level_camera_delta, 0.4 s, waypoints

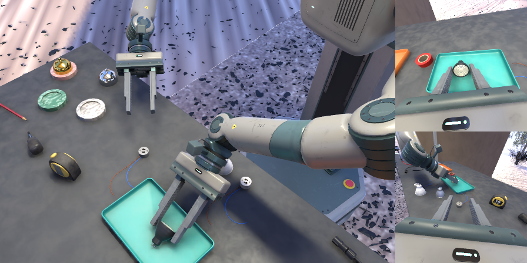R -152 665 642, 7 31 -95, -100 0 -7, 52. L -71 736 334, -53 57 -62, -76 0 65, 53. Camera 763, 0 76 65, 100 0 0

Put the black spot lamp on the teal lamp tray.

R500500500500500500500 L502496502500500500521
